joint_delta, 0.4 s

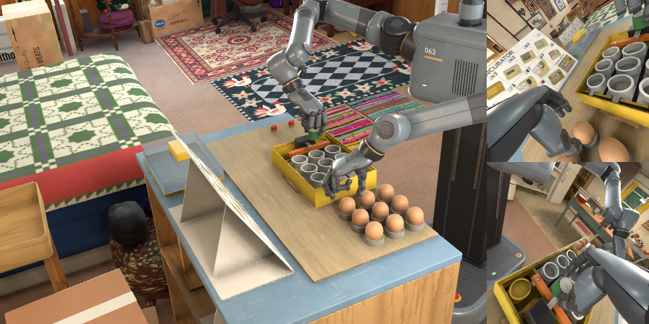R joints 72 101 -71 122 135 -61 -65, 446 -251 914, 1 0 -100, -2 100 0, 16, tips 17 24 123, 25 68 125, 6 45 64, -14 42 57. L joints 95 54 -100 108 73 -32 38, 591 -7 873, 0 -1 -100, -66 75 -1, 53, tips 17 -12 124, 27 -81 125, 6 -81 125, -13 -41 67. Torso joints 560. Base. Camera 1538 758 1704, -54 -67 -51, -74 66 -9

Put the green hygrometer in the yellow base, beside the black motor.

R457570495558533455355485t503512497i499487497m500500500r500499500 L500499500498501500499499t500500500i500500500m500500500r500500500 B500500500
